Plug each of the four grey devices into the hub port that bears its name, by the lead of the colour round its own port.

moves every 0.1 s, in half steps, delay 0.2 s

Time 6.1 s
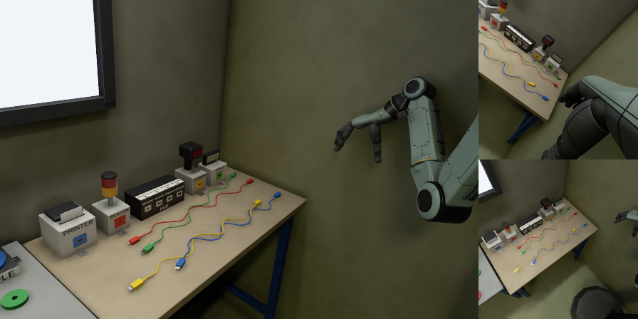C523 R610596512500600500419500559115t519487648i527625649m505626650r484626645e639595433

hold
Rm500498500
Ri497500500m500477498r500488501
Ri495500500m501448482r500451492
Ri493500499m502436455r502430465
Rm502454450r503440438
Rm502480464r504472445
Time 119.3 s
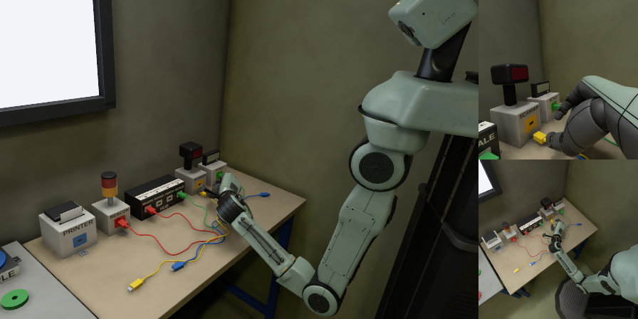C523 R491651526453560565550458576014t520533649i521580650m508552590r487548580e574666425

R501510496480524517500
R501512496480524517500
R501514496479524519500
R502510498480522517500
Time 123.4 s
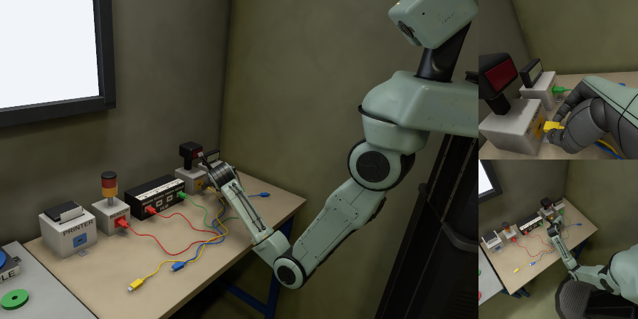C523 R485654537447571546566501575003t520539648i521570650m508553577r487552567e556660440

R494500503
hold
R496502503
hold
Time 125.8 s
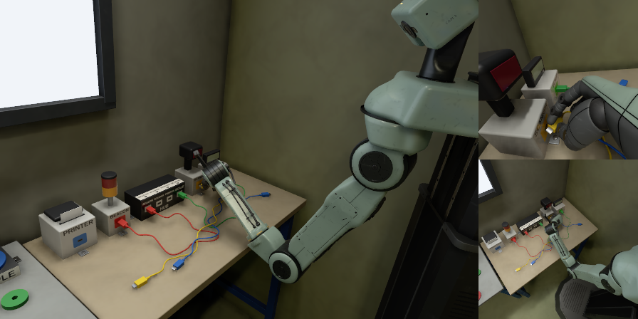C523 R482654540448571547569502573000t508555642i530562648m508554576r487552567e552659443

R487506506i501488496m500499504r500499503
Rt517500503i502487495r500499503
R492508503t517501502i501486495
R502508502t517502501i501485494
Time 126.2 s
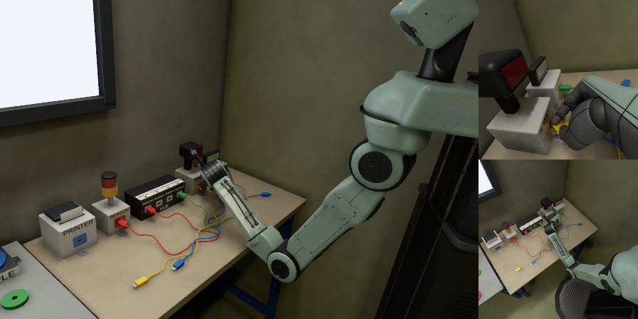C523 R480654539448572546568502574000t503555642i523566650m508553579r487551570e551658443

R512506498t516503501i501484494m500500499r500500499
R518504497t516506500m500500498r500501498
R518502497t512510498i503483493m500501497
R518502495t506511497r500501498
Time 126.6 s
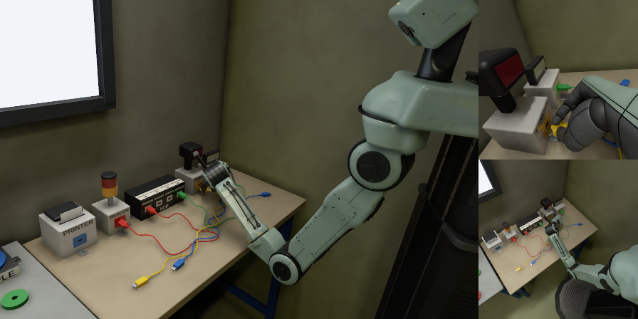C523 R482655539447571546567502574000t509549645i522567650m508553579r487550570e553659442

R514502496t501513496
Rt500513496i503483493m500500499
R500500498
Rt501512496r500500499
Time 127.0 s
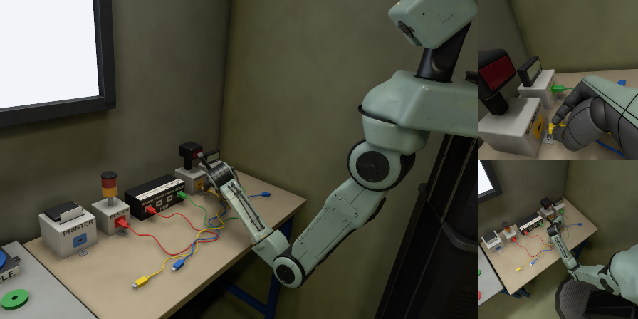C523 R486656538447571546567502574000t513548646i522567650m509554577r487552568e556660441

hold
hold
hold
hold
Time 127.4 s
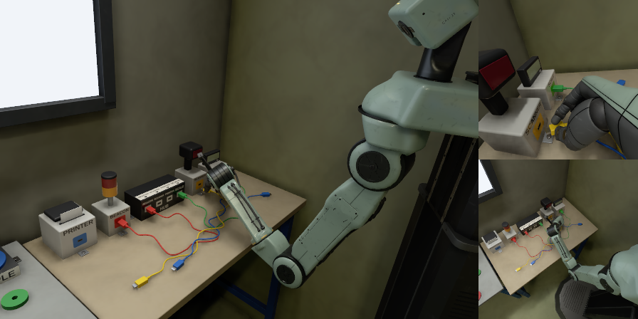C523 R486656538447571546567502574000t509549645i524567650m509554576r487552567e556660441

R509502495
R518504487
R518508485
R514512488
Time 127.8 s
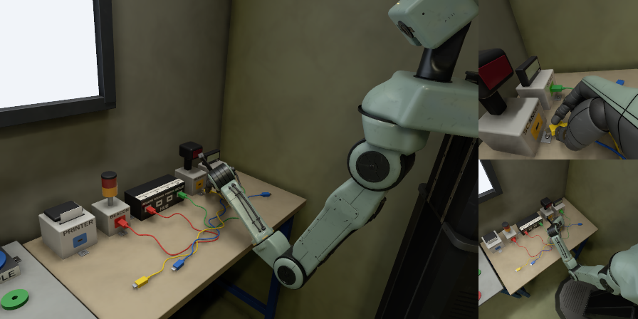C523 R487656537447571546567502574000t509549645i524567650m509554576r487552567e557661440

R509514493
R506514497t503507498i500488496
Rt501502500i500496499
R502500500t500499500i501500500
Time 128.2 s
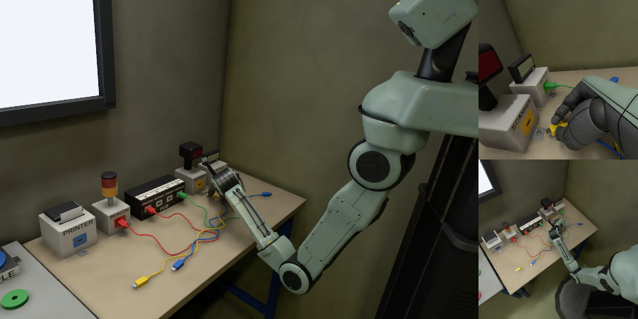C523 R490659535447571546567502574000t509549645i524567650m509554576r487552567e560662437

Ri501501500
Rt500499500
Rt501499500i500501500
Rt501497500i500503500
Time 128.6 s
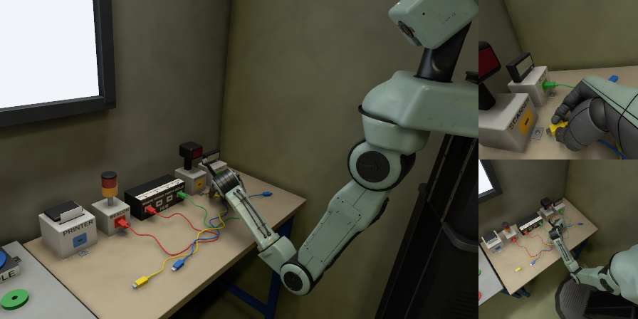C523 R490659535447571546567502574000t508548645i524568651m509554576r487552567e561662437

Rt504492501i499508499m500499504r500499503
Rt506488503i497510500m500500507r500499506
Rt507490503i497508500m500500507r500499507
Rt506493502m499500507r500499507
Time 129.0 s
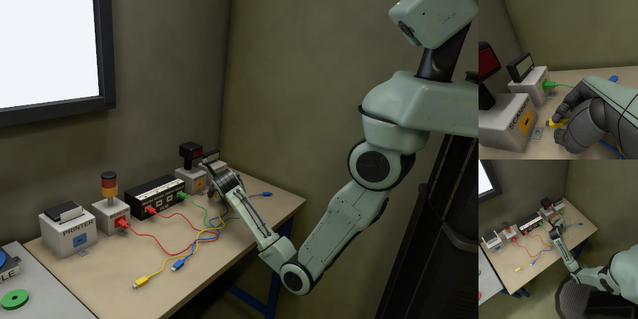C523 R490659535447571546567502574001t511543646i523573650m509553578r487551569e561662437

Rt504497501m499499506r500499506
Rt503498500i499502500r500498505
hold
Rt501499500i498502500m500500502
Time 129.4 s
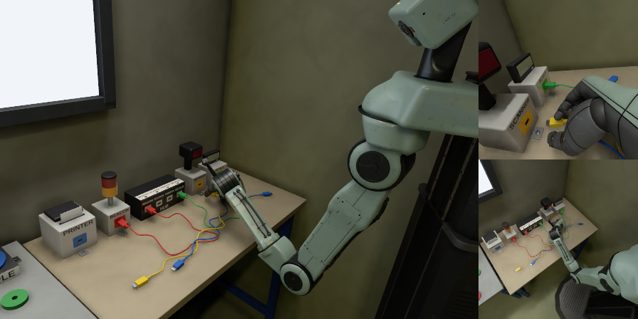C523 R490659535447571546567502574012t518534649i521579650m508553587r487549578e561662437

R500500500
R500498500
R500496500
R502492498i499500500
R513482492500498500500i500499500
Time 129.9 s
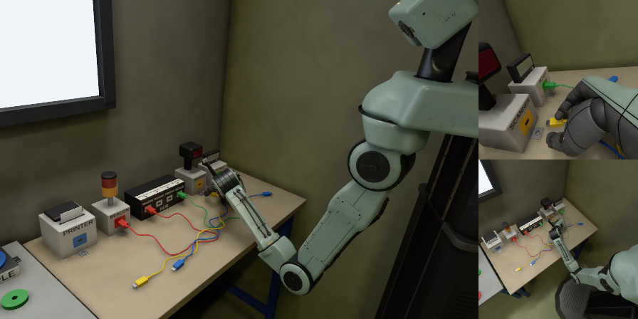C523 R490659535447571546567502574014t519533649i520580650m508552589r487548580e561662437

R524476486500494500500
R529484490502486502500
R526498496502480502500
R523506503502478502500
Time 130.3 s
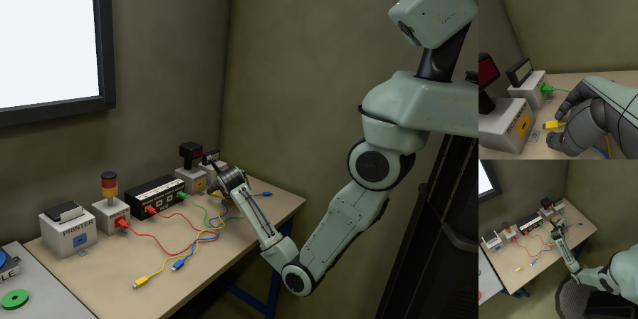C523 R493655533445571544564502576014t519533649i520580650m508552589r487548580e562663436

R521506503502478502500
R522506501502478502500
R523506503504480501500
R523506503504480501500
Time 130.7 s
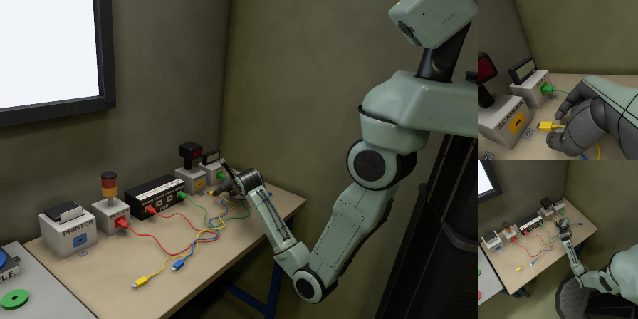C523 R498656533438570535551501586014t519533649i520580650m508552589r487548580e570665433

R521504503502478502500
R521506503502478502500
R523506503503478504500
R520506501502482502500
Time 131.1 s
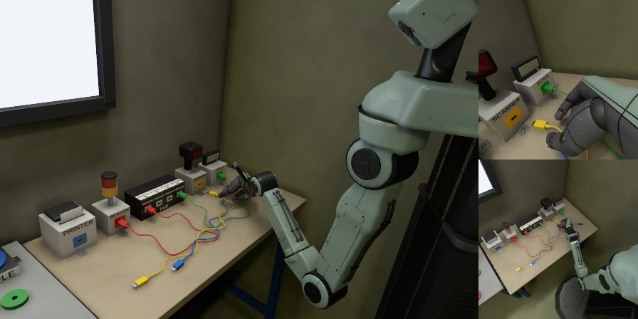C523 R503657533432568526535500594014t519533649i520580650m508552589r487548580e576666429

R516502502502486502500
R508500501502492502500
hold
hold
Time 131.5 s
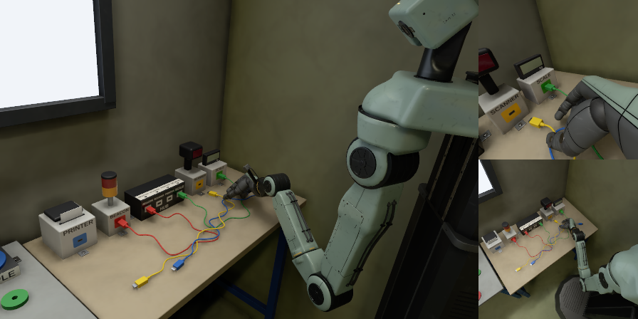C523 R506658533428567518523498597014t519533649i520580650m508552589r487548580e579666427

R488504504500506500500
R477506511498514500500
R470508514498520498500
R466508515500522498500
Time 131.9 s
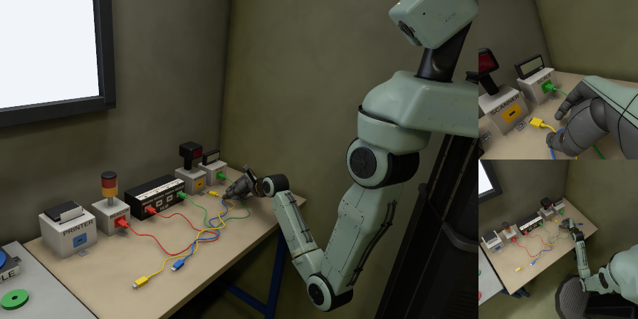C523 R505658534428567520526498597014t519533649i520580650m508552589r487548580e579666427

R466508515500522500500
R468508515500520500500
R471512512500514500500
R477514509500508500500t500501500i500498500
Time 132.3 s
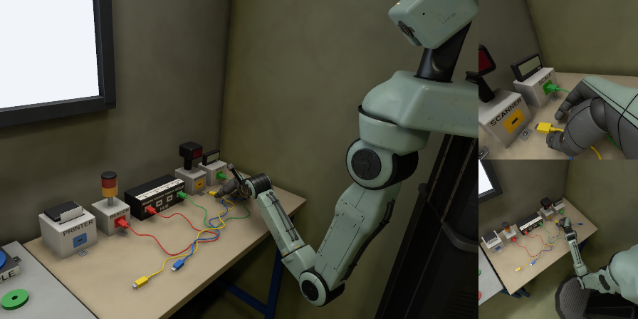C523 R498660538433567531541499591014t519533649i520580650m508552589r487548580e575666431

R489510506500504500500t501505500i501494500
R496506501
R500506500t499504500i500494500
Rt498504500i500494500
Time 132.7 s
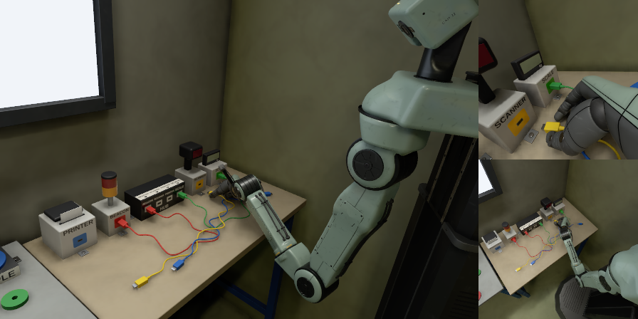C523 R494662540435567535546499589010t521535649i521576650m508552589r487548580e571665433

Rt498504500i500494500
Rt498501500i500498500
R500502502t499507497i501493497m500500499r500501499
R500498502t499514496i502486495m500500496r500500496
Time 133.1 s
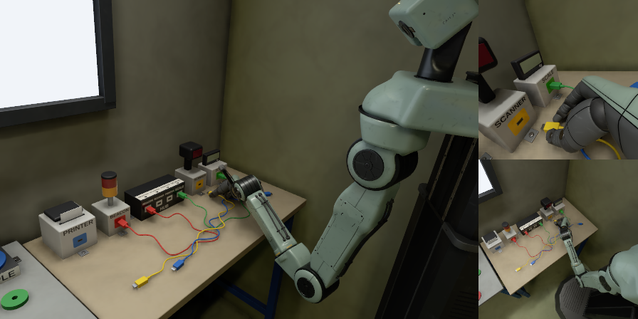C523 R494662539434567535546499589005t521538649i521572651m508552590r487548580e571665433

R500490500t500519494i503483493
R500480500t500512496i502489496m500500496r500500496
R500474500t501507498i501493498m500500496r500500497
R500476500m500500496r500500497
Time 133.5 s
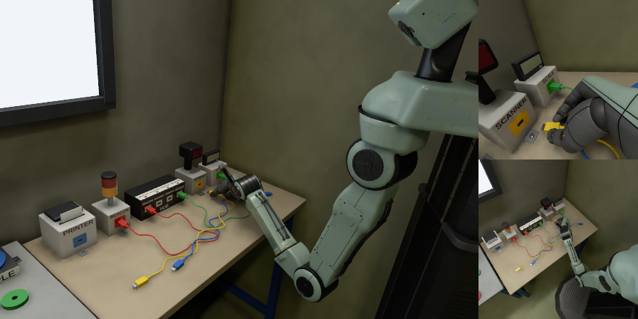C523 R494661540435567535546499589003t520539648i521570650m508553586r487548576e571665434

R500486500m500500496r500500497
Rm500500496r500501497
hold
Rm500500497r500501497
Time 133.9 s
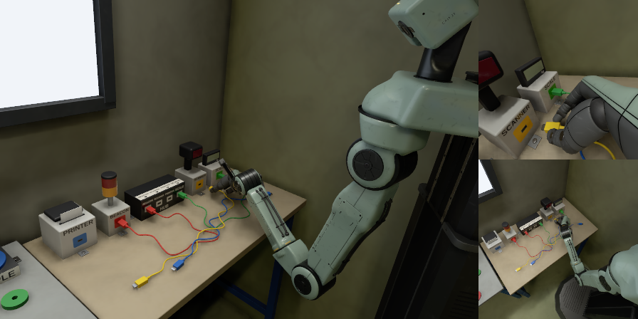C523 R494657540435567535546499589004t520538648i521571650m508553581r487548572e569664435

R500500498500502500500m500500497
R493498495500508502500
R487494492500514502500t501507498m500501498r500502498
R482492488500516502500
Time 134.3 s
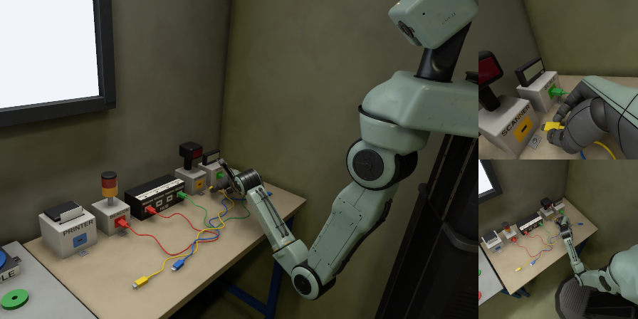C523 R494657539435567536548499588004t520538648i521571650m508553577r487550569e569664435

R482492486501518504500
R482492486499518504500
R482494488498518502500
R481496495498514502500
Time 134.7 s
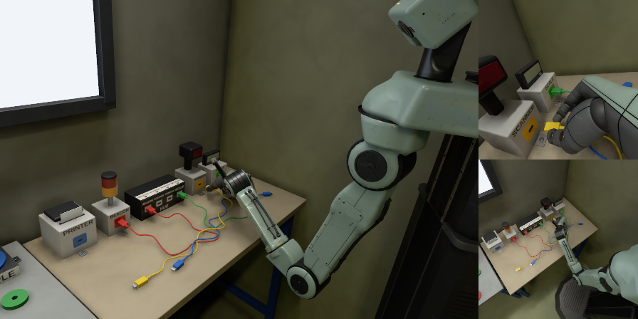C523 R490655537439565544559500581005t520538648i521571650m508554576r487552567e566664435

R480496501500510502500
R488498502500506500500
hold
hold
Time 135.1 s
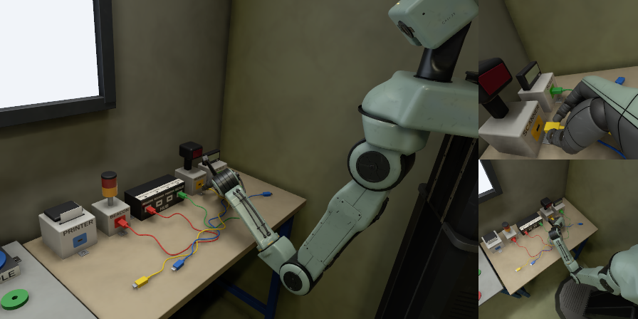C523 R486654537442565550567502575005t520538648i521571650m508554576r487552567e561662437

Rt502507499
hold
R496498503498500500500
R494498503
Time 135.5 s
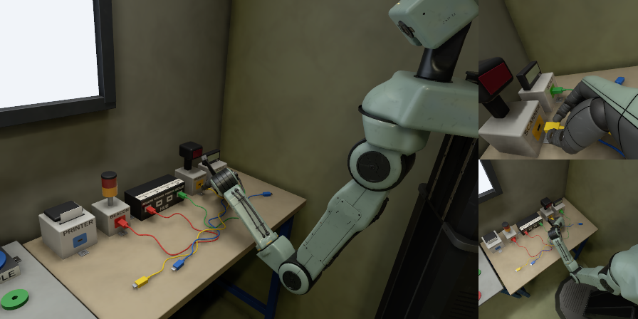C523 R486654537443565550567502574005t521538649i521571650m508554576r487552567e560662437

R494500503500502498500
R494500503
R495500505500500500500
R495500505
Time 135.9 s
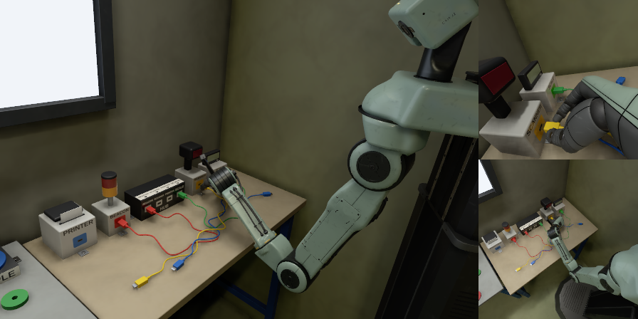C523 R485654537443565550567502574005t521538649i521571650m508554576r487552567e559662438

hold
R494502503t502510497i501491497
Rt503512497i502490497
Rt503513496i502488496
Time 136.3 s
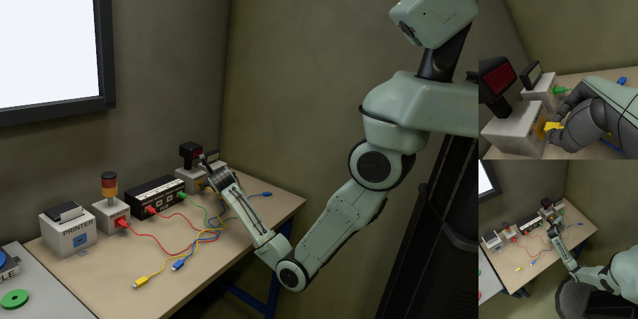C523 R485654538443565550567502574005t521538649i521571650m508554576r487552567e558661439

Rt503514495i502486495
Rt503516495i502484495
Rt503520494i503480493
R494500503t504524491i504476490
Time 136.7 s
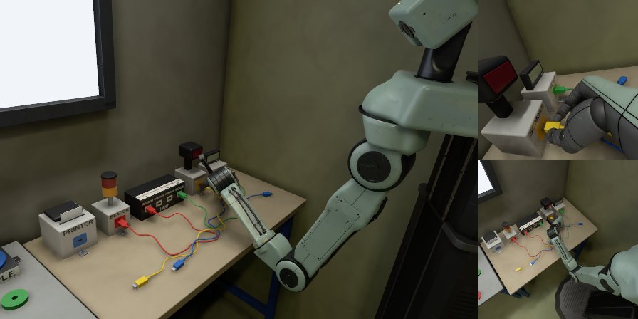C523 R484654538443565550567502574004t521539648i521571650m508554576r487552567e558661439

R493502505500502500500t504525491
R491502505500504500500t504526491i505474490
R490502503
hold
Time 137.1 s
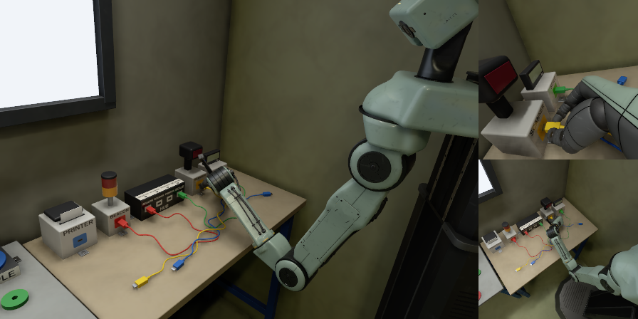C523 R484654538444565551568502573003t520540648i521570650m508554576r487552567e557661439

Rt504523491i499472487
R489502506
hold
Rt507526491i505475490
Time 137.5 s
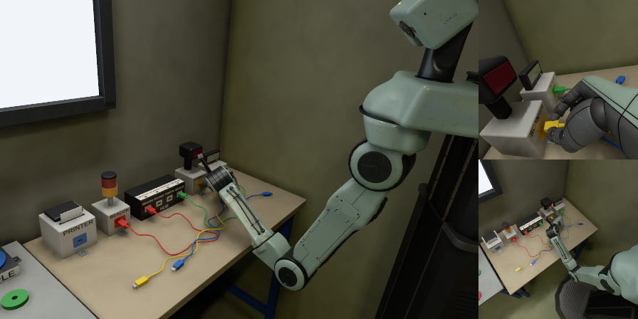C523 R484654538444565551569502572002t521541648i524571651m508554576r487552567e557661439

hold
R490504501500504500500
R482504503503510504500i496472487
R482506501505512505500t505523491i494472486
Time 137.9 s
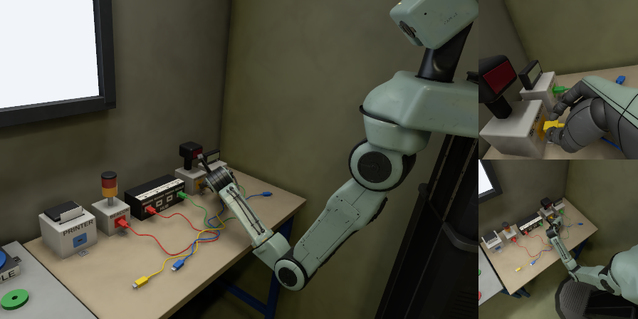C523 R484655538445566551569502572002t523541648i532570651m508554576r487552567e557661439

Rt504517493i495477489
R492510499498502500500
R493512497496500499500t508518494
hold
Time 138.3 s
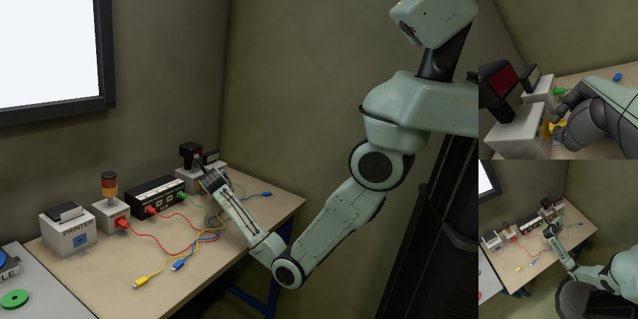C523 R482654539447562557574502567000t513548645i525567650m508554576r487552567e554660439

hold
R498506498498500500500t509514495i501477490m500500501r500500501
R500498500500500500500t508504499i499487495m500499505r500498505
R498494500t506490502i495503499m500501508r500500508
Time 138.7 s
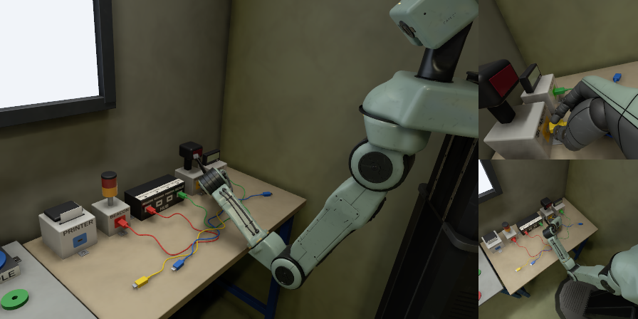C523 R482653539447562557574502567000t513549646i526568650m508554576r487552567e554660439

R498494500t504484503i492512500m500499511r500498510
R502498500498494498500t505484503i495513500m500499509r500498508
R506498501497488494500t501491502
R510498503499484492500t500497500i498503500
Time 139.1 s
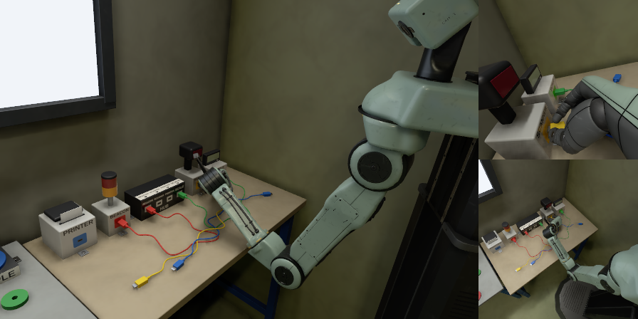C523 R482653539447562557574501567006t519538648i522574650m508553586r487550577e554660439

R512498502499484492500
R508498501497490494500t500501500
hold
hold
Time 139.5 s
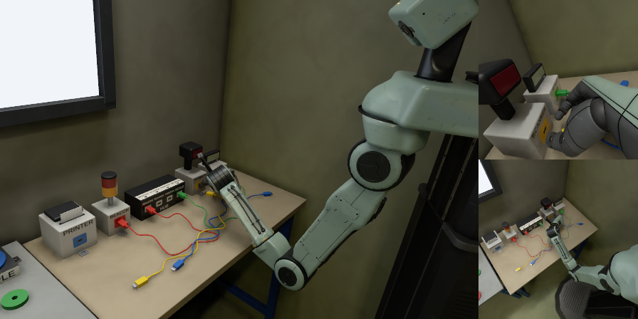C523 R484653539444566550566499575014t520533648i520580650m508552589r487548580e557661439

hold
R522502483500498500500
R544504469
R558510467500492500500
R559516471502486500500
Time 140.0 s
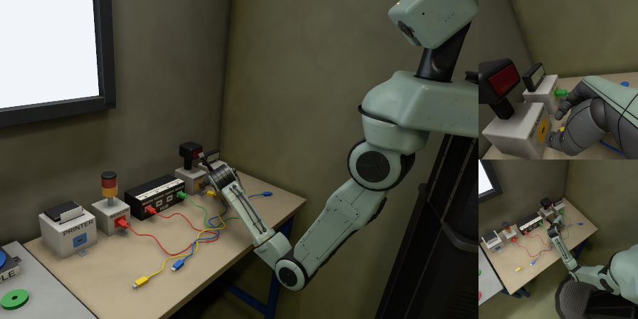C523 R486653537444567549565499576014t520533649i520579650m508552589r487548580e559662438

R553522478502482500500
R544520486500484500500
R527512492500490500500
hold
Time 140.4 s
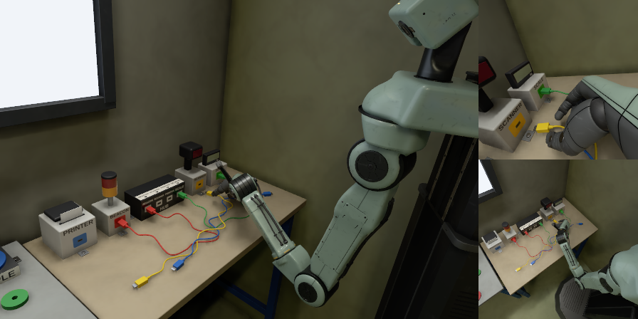C523 R498656531440567544558498582014t520533649i520579650m508552589r487548580e572666429

hold
hold
R484500518500496500500
R469502537500492500500
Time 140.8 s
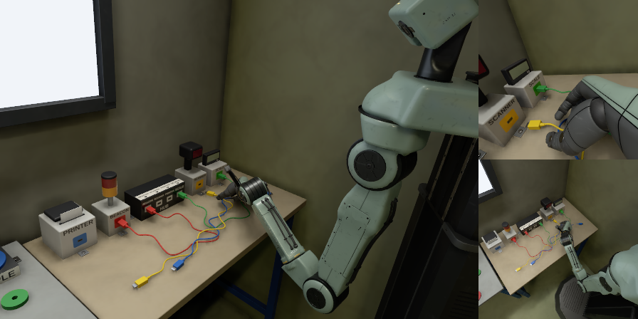C523 R502658530438567541554498584014t520533649i520579650m508552589r487548580e576666426

R462506544498490500500
R464510542500490500500
R476516528
R489522510500498502500t500502500i500499500
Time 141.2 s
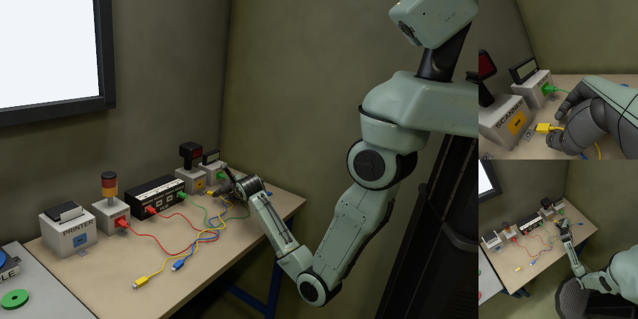C523 R496658536436567537549499587014t520533649i520579650m508552589r487548580e572665432

R496516501t500506500i501496500
R498510500500500500500
Rt499506499i500496500
R500504500t499505499i500496500
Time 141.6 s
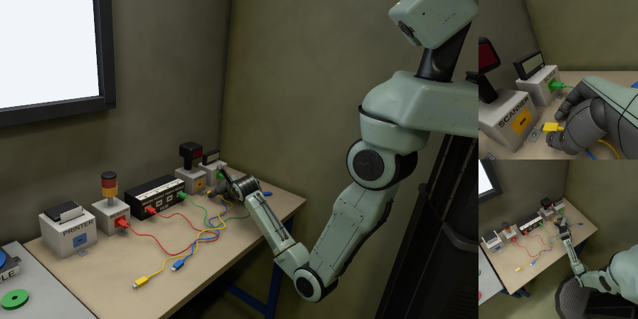C523 R492662540434566536547499588011t520535649i521578650m508552589r487548580e571665433

Rt498505499i500496500
Rt498499500i500499500
R500500500t499506498i501493498m500500499r500500499
R500496500t499513496i502486496m500499496r500500496
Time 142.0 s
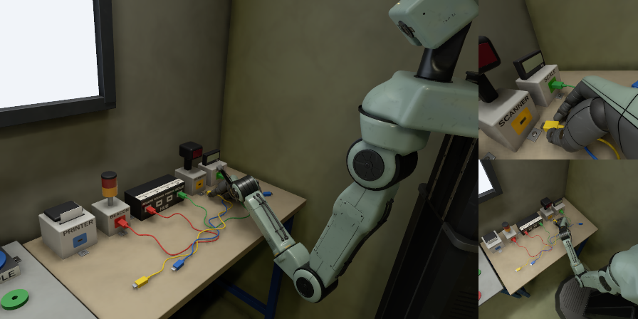C523 R492662540434566536547499588004t521540649i521574650m508552589r487548580e571665433

R500488500t500516495i503485495
R500478500t500510498i501491498m500500496r500500496
R500474500t500508498i501493498m500500496r500500497
R500478500m500500496r500500497
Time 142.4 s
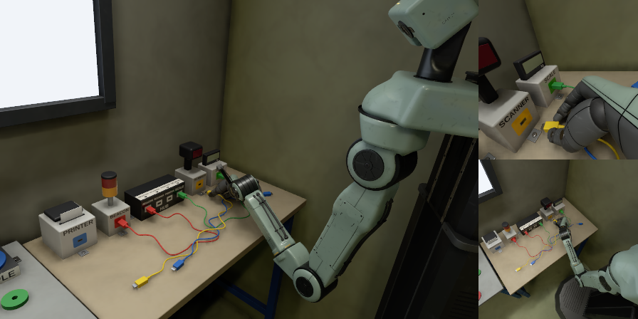C523 R492661540435567536547499588002t520541648i521572650m508552586r487548577e570665434

R500486500m500500496r500500497
Rm500500496r500501497
hold
Rm500500496r500501497
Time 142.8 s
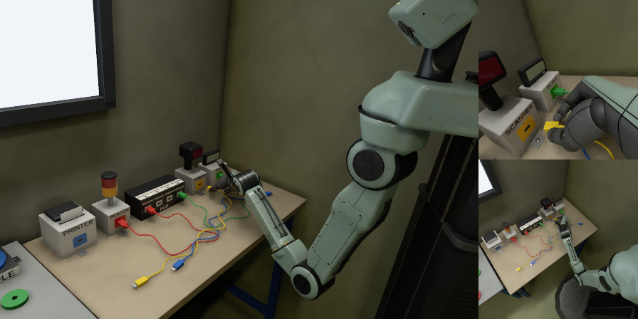C523 R492657540435567536547499588003t520541649i521573650m508552582r487548573e569664435

R500500498
R495498495500506502500
R489496492500514502500m500502499r500501498
R486494488501518504500
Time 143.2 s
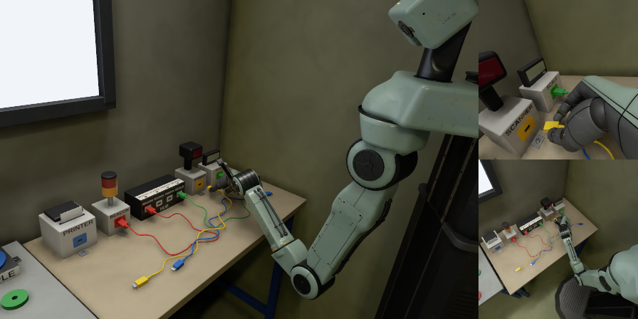C523 R492657540435567536547499588003t520541649i521573650m508552577r487550569e569664435

R484492486499518504500
R484492486499518504500r500501500
R484494488501518504500
R483496492500516502500
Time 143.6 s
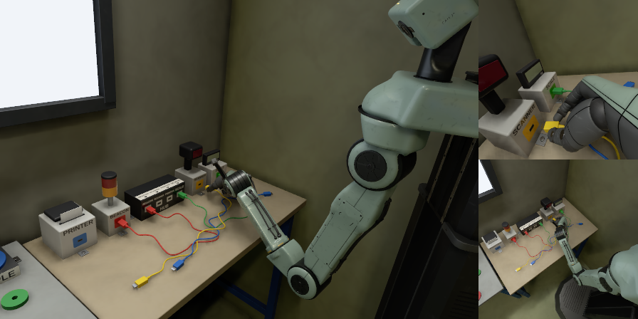C523 R490655537438565543557500582004t519541649i521573650m508554576r487550567e566664435

R484496498498512502500
R490498501498506502500
R496500501500502500500
hold
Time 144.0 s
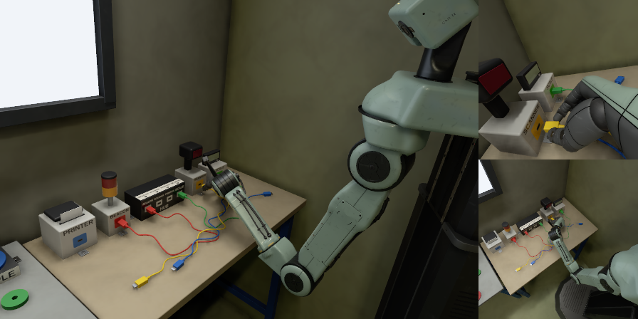C523 R486654536442563551567502574004t519541648i521573650m508554576r487551568e561662436

hold
R496498503498502502500
R493498505
R493498505498502500500
